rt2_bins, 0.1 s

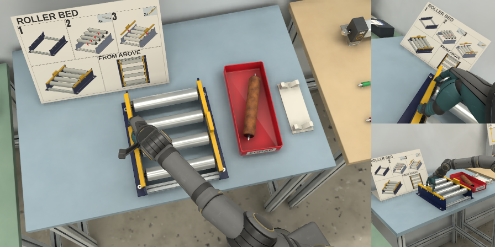R 627 258 98, 8 25 -97, 96 -29 0, 36, tips 13 7 105, 14 73 106, 5 38 53. Camera 167 343 1284, 33 -19 -93, -48 -88 1

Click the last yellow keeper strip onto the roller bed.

0 128 127 128 139 124 129 189 128 128 128 128 128 128 128 128 128
